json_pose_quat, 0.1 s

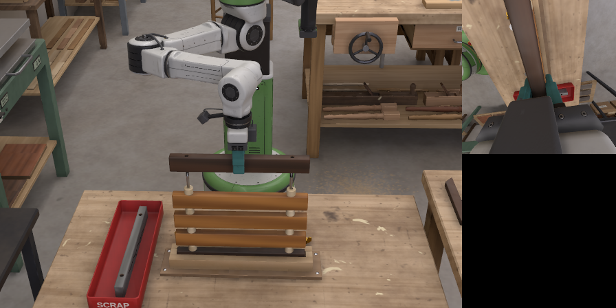R 831 9 1078, 0 0 -100, 100 0 0, 28. Base. Camera 2206 86 1967, -85 -6 -53, -6 100 -2
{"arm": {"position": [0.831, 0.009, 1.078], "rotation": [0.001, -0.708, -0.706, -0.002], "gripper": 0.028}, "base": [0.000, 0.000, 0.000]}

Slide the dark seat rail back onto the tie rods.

{"arm": {"position": [0.831, 0.009, 1.066], "rotation": [0.001, -0.707, -0.707, -0.002], "gripper": 0.000}}
